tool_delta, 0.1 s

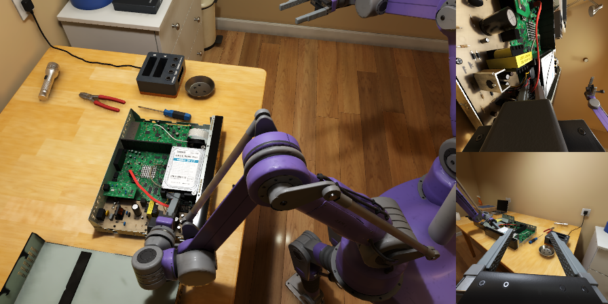R 196 602 958, -89 7 -44, -44 7 90, 80. L -137 848 449, 11 41 90, 12 -91 40, 10. Camera 897, 0 81 59, 100 -1 0

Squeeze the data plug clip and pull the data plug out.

R500499501500500500500 L500494494502500500491
